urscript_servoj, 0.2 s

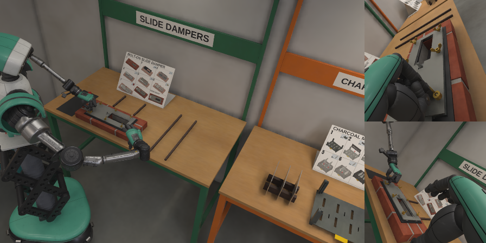R joints 48 54 -42 58 -39 95 85, 475 -300 239, -1 65 -76, 0 76 65, 96, tips 15 -8 124, 21 102 125, 4 103 125, -13 103 121, -27 98 105. L joints 56 78 -97 113 25 1 43, 400 208 70, 19 -29 -94, -73 60 -33, 0, tips 21 -44 80, 18 -45 124, 6 -44 74, -10 -40 66, -22 -39 60. Torso joints 349. Base. Camera 120 -1430 1397, 39 64 -66, 88 -46 8
servoj([0.8405, 0.9439, -0.7286, 1.0059, -0.6766, 1.6640, 1.4778]) # right
rq_move(1) # right
set_thumb([0.015, -0.008, 0.124]) # right
set_index([0.021, 0.102, 0.125]) # right
set_middle([0.004, 0.103, 0.125]) # right
set_ring([-0.013, 0.103, 0.121]) # right
set_little([-0.027, 0.098, 0.105]) # right
servoj([0.9824, 1.3588, -1.7001, 1.9710, 0.4402, 0.0253, 0.7592]) # left
rq_move(255) # left
set_thumb([0.021, -0.044, 0.080]) # left
set_index([0.018, -0.045, 0.124]) # left
set_middle([0.006, -0.044, 0.074]) # left
set_ring([-0.010, -0.040, 0.066]) # left
set_little([-0.022, -0.039, 0.060]) # left
set_torso([0.349])
set_base([0.000, 0.000, 0.0000])

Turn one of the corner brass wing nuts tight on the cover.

servoj([0.8406, 0.9435, -0.7285, 1.0036, -0.6762, 1.6657, 1.4767]) # right
rq_move(0) # right
set_middle([0.004, 0.104, 0.125]) # right
set_ring([-0.012, 0.104, 0.122]) # right
set_little([-0.028, 0.102, 0.103]) # right
servoj([0.6959, 1.3659, -1.4008, 1.9954, 0.4594, -0.0326, 0.7204]) # left
set_thumb([0.021, -0.045, 0.080]) # left
set_index([0.016, -0.052, 0.126]) # left
set_ring([-0.010, -0.040, 0.067]) # left
set_base([0.000, 0.000, 0.0004])
